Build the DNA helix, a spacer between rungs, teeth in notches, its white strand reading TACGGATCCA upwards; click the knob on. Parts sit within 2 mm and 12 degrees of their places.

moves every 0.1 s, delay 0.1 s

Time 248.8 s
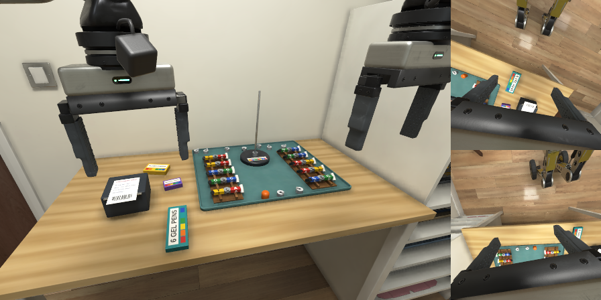C527 R562533322500600500407500464110e610496272 L473539315500600500407500464110e422495265 E478526

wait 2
L500501503501501500500
L500501507504502499500
L501502511506503499500
L501503516509504499500
L501503521511505499500e498500499
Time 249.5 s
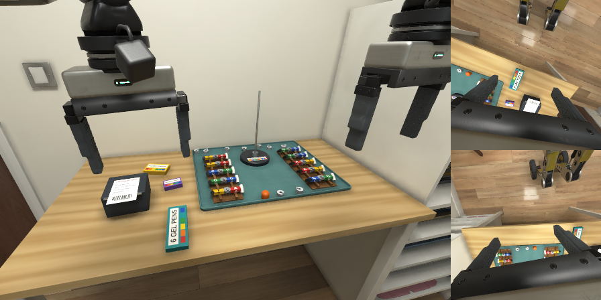C527 R562533322500600500407500464110e610496272 L473540319501600507406503467110e422496265 E478526

L500502525513507498500e496500498
L501500528516508498500e494501498
L502499531519510499500e494502498
L503496534521512500500e494503498
L503493536523515501500e493503498
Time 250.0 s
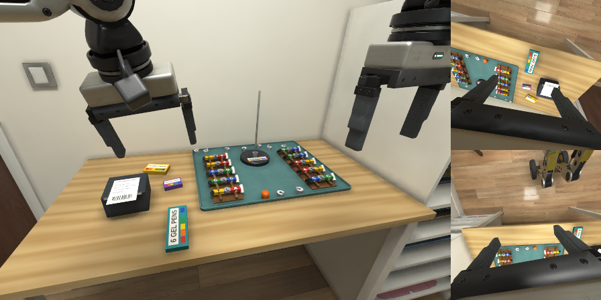C527 R562533322500600500407500464110e610495272 L474540334507594535402513485110e420496265 E478526

L505489536524517502500e492503498
L507485534526518503500e492503498
L510481532528520505500e491504497
L512476528530523507500e490504497
L514469524532525508500e489503495
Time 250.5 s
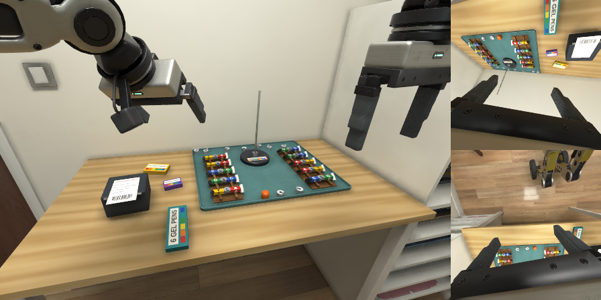C527 R562533322500600500407500464110e610496272 L478532352521569570403504524110e416498264 E478526

L515461517535526511500e488503493
L515452508539526514500e486503491
L514444497543527517500e483502489
L513442486544527520500e482502486
L512446474545526522500e482502485
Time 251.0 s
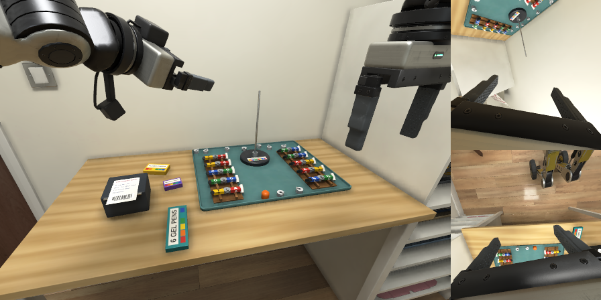C527 R562533322500600500407500464110e610496272 L486508357550520585430451552110e409500260 E478526

L512453464545525524500
L512465455544524527500
L511478450543523528500
L509492447541523529500
L505505446539522530500e485506484
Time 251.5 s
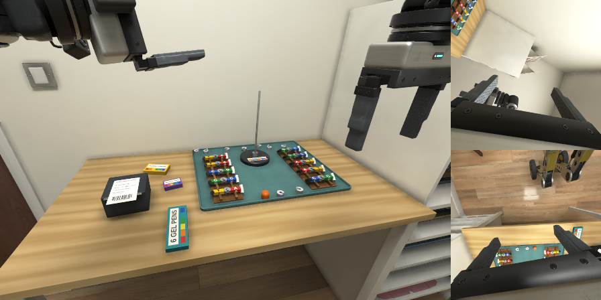C527 R562533322500600500407500464110e610496272 L492489334582492556486401507110e399501251 E478526

L500517448537521531500e485507485
L494528452534521532500e487506485
L488535457531520532500e488505485
L482540463528519531500e489505485
L476541469525518531500e491504486
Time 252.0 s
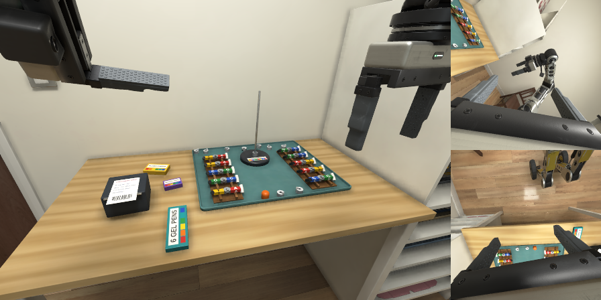C527 R562533322500600500407500464110e610496272 L488502308595521523530425442110e392503242 E478526

L471541475522516530500e492504486
L468540479519515529500e492504487
L466537483515513527500e493505489
L465532488512511525500e494504490
L465528491510510523500e495503490
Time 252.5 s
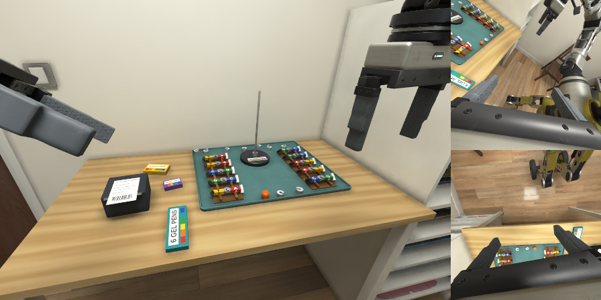C527 R562533322500600500407500464110e610496272 L472523296578561513537472412110e387506234 E478526

L467523492508509521500e496503491
L470519494506507518500
L474515495505505515500
L479511496504504512500
L484508497503503509500
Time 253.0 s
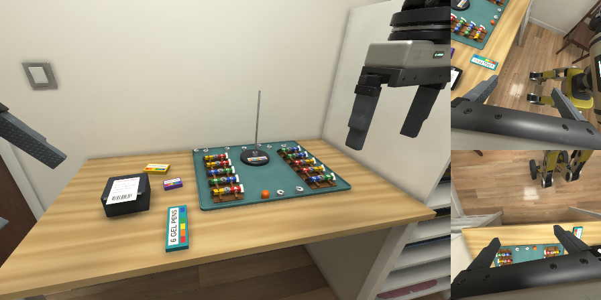C527 R562533322500600500407500464110e610496272 L455533293555582514530496405110e384508229 E478526

L490505499501501506500
L495502500
hold
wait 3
R501500500
R502500501501501502500
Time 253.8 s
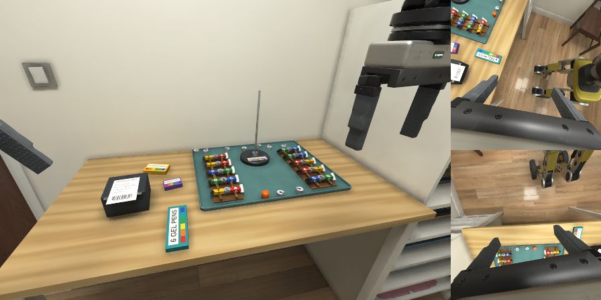C527 R562533322500600500407500464110e610496272 L451535292549586515529500404110e384508228 E478526

R503500502502503503500
R503499502502504504500e505504495
R504499502502504505500
R505499503503504506500e508508493
R506500504503505507500e508509493
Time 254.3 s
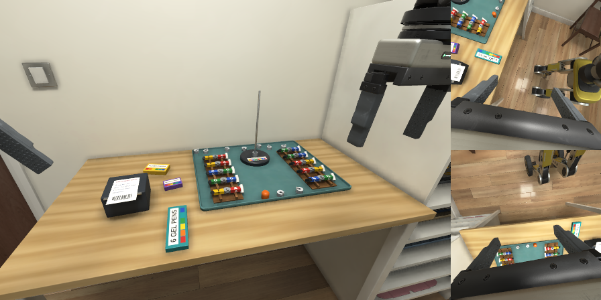C527 R563533323494600503405496469110e613498270 L451535292549586515529500404110e384508228 E478526

R506500505503506508500e509512493
R506500506504507509500e510515493
R506500507504507510500e511517494
R505500507504506510500e511519495
R503500508504506511500e510520497
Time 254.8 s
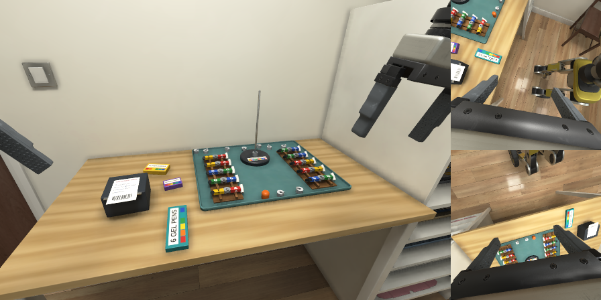C527 R567533326477597512404480480110e619508265 L451535292549586515529500404110e384508228 E478526

R502500509504506512500e510522497
R500500510504506513500
R497501510504506514500
R494500511503505514500e507526504
R492499511502504514500e505526509
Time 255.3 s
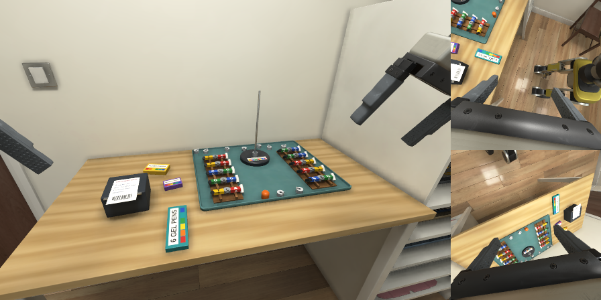C527 R567533331459588522409461487110e623518264 L451535292549586515529500404110e384508228 E478526

R488500511500504514500e503525512
R484500509498504514500e501522513
R480502507494504514500e499520516 L500501500500501500500
R476502504490505514500e497519520 L500500500
R472503501486505513500e496516521 L500500500500500500500
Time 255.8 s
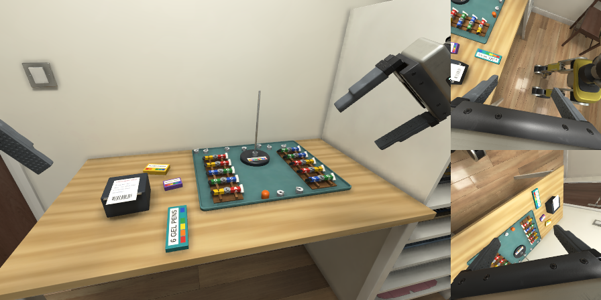C527 R559533336439575524422438496110e625531271 L451535292549586514528500404110e384508228 E478526

R469503497482504511500e493512523
R467503494480504508500
R466503491478504506500
R466502489478504503500e489500523 Le500500500
R468501488479504500500e487494521
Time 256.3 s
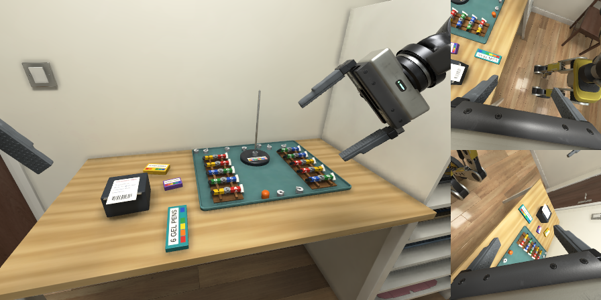C527 R542535334427568506435428525110e620537284 L451535292549586514528500404110e384508228 E478526

R466499485478504498500e486489521
R469500485479505495500e486487520
R475500486481505494500e487487517
R479500486483506492500e488485514
R482500488485507491500e488480511
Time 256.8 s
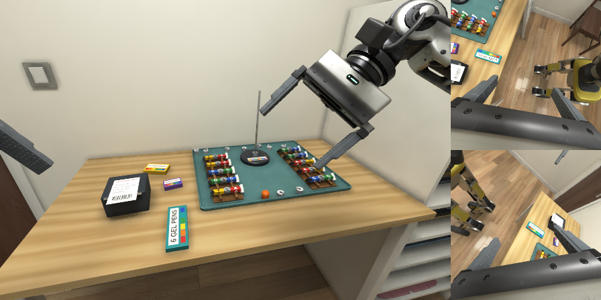C527 R526535327430570486436447555110e613532295 L451535292549586514528500404110e384508228 E478526

R485500488487507490500e490481508
R488500490488508490500e490480506
R490501491490509489500e491480504
R492500492491509490500e492481502
R494500493492509490500e493482500
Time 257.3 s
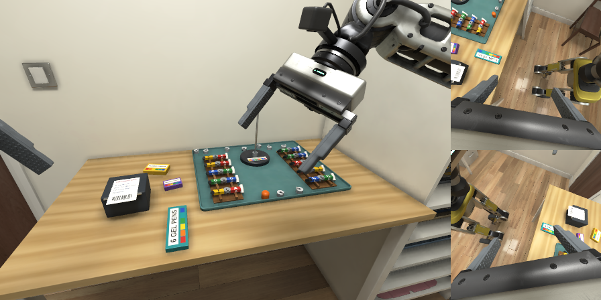C527 R519535321441577477438474574110e608521299 L451535292549586514528500404110e384508228 E478526

R496500495494509491500e494483499
R498501496495509492500e495485498
R499501496495508493500e496487497
R500500497496507494500e496488497
R500500498497506495500
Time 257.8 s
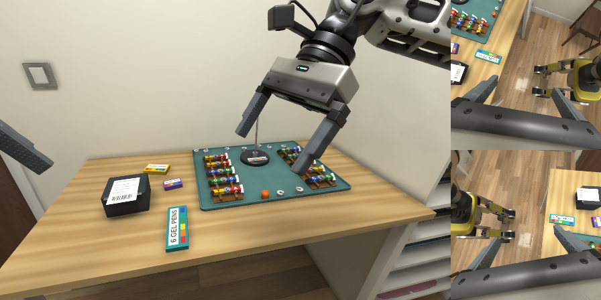C527 R517535318450583476449494586110e604512299 L451535292549586514528500404110e384508228 E478526

R500500499498505496500
R500500500499503497500e498494498
R500500500
hold
hold
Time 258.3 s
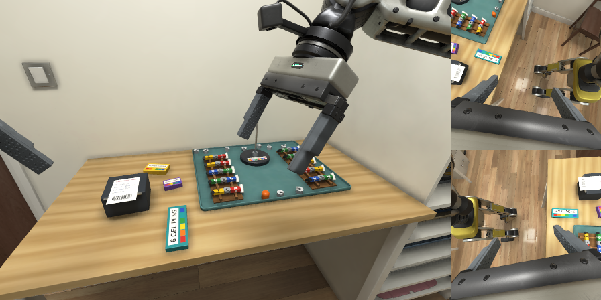C527 R517535318454586477455500589110e603509298 L451535292549586514528500404110e384508228 E478526

hold
B500500497
B500500488
B500500476
R501500500500501500500 L501500500 B500500463
B500500452
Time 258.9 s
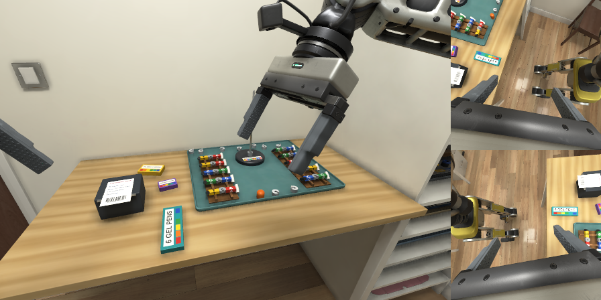C527 R517535318454586477455500589110e603509298 L451535292549586514528500404110e384508228 E478526

R501500500 L501500500 B500500442
R501500500 L501500501 B500500435
R501500500 B500500429
B500500425
B500500424
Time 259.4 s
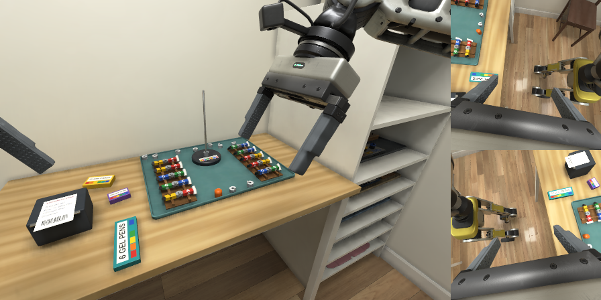C527 R517535318454586478456500590110e603509298 L452535293549586514528500404110e384508228 E478526

B500500425
B500500428
B500500433
B500500441
B500500450
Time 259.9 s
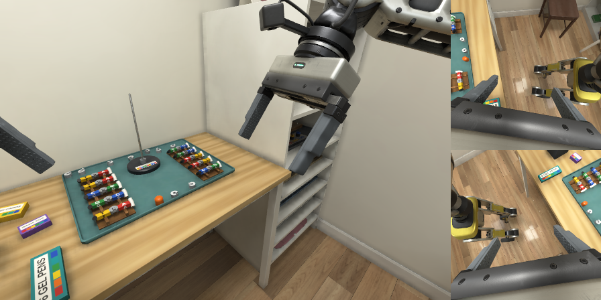C527 R517535318454586478456500590110e603509298 L452535293549586514528500404110e384508228 E478526

B500500461
R499500500 B500500473
L499500499 B500500486
B503500496
R499500500 B510500500
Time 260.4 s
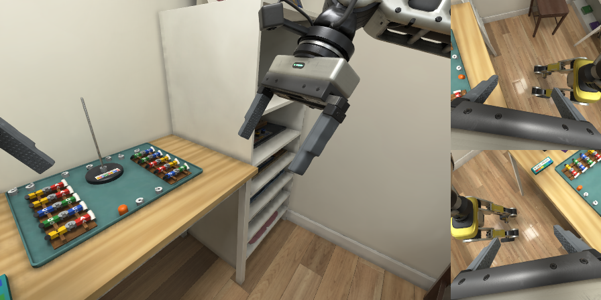C527 R517535318454586478456500590110e603509298 L452535292549586514528500404110e384508228 E478526

B521500500
B533500500
B544500500
B552500500
B558500500
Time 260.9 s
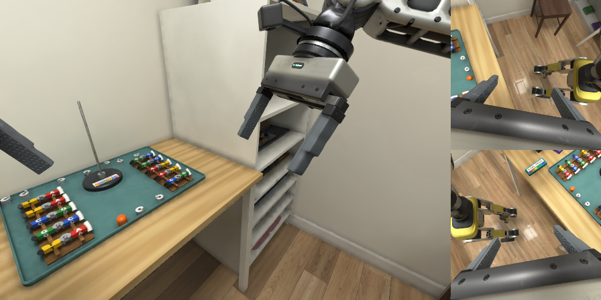C527 R517535318454586478456499590110e603509298 L452535292549586515528500404110e384508228 E478526

B563500500
B566500500
B566500500
B564500500
B560500500
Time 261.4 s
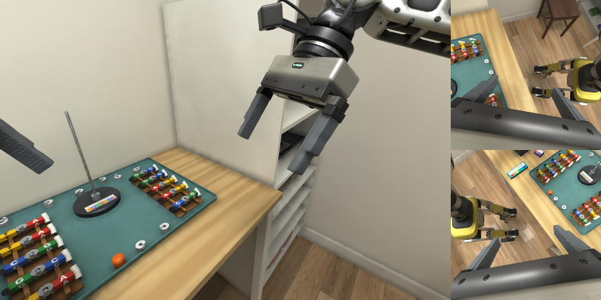C527 R517535318454586478456500590110e603509298 L452535292549586514528500404110e384508228 E478526

B555500500
B548500500
B539500500
B528500500
B517500500
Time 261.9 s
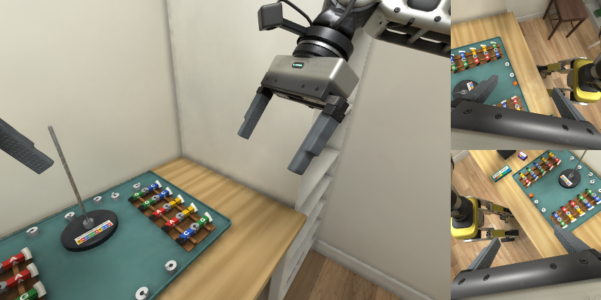C527 R517535318454586477456500590110e603509297 L452535292549586514528500404110e384508228 E478527

B507500501
B503500509
B504500524
R499500500 L499500500 B509500540
L498500500 B513501553
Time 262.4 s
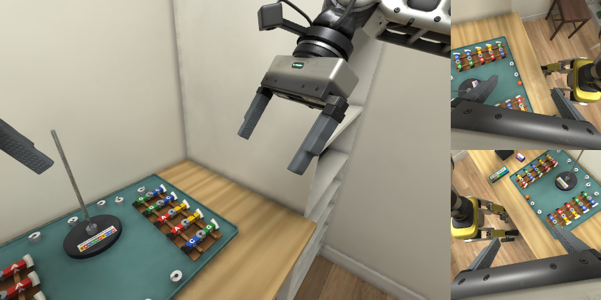C527 R517535318454586478456500590110e603509298 L452535292549586514528500404110e384508228 E478526

R499500501500499500500 B515501563
R499500500 B516501568
B517501570
B516501568
B514501562
